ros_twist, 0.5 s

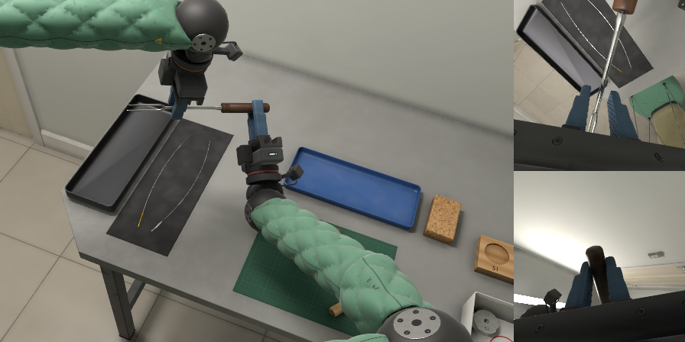R 834 -466 252, 82 29 49, 37 37 -85, 18. L 766 -322 288, 5 23 -97, -91 -40 -14, 24. Camera 55 -527 1018, 63 3 -78, 16 -98 9

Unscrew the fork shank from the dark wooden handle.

right_twist: {linear: {x: 0.001, y: 0.001, z: 0.000}, angular: {x: 0.00, y: 0.00, z: 0.00}}
right_gripper: {position: 0.000}
left_twist: {linear: {x: -0.003, y: 0.000, z: -0.002}, angular: {x: 0.52, y: -1.09, z: -0.22}}
left_gripper: {position: 0.000}
